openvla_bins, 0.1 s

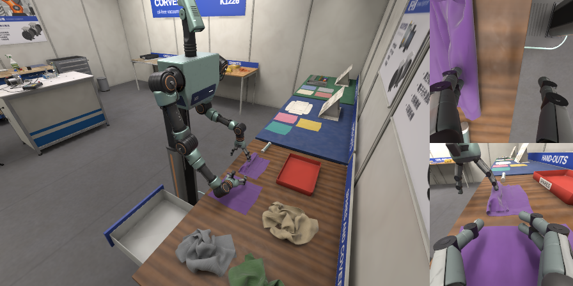R 157 216 1250, 52 -18 84, 84 28 -46, 60, tips 0 -39 146, 12 37 146, -12 37 146. L 191 103 1445, 8 85 52, -84 -23 50, 126, tips 0 75 146, 12 -75 146, -12 -75 146. Base. Camera 1716, -2 -84 -55

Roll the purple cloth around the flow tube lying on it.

128 128 128 128 128 128 122 128 128 128 128 128 128 128 128 128 130 129 127 128 128 128 255 128 128 128 128 128 128 128 128 128 128 128 128
